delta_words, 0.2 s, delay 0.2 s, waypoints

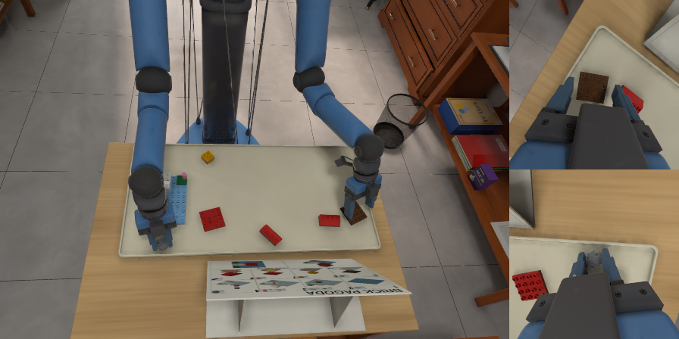R -145 920 318, 10 94 -32, -95 0 -30, 30. L 431 897 445, 18 92 -35, -88 0 -47, 73. Base. Camera 949, 10 84 53, 99 -12 0

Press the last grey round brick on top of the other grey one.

R left 5 up 35 away 51 cw 12 close 30 L right 1 up 1 tipaway 1 B500500500
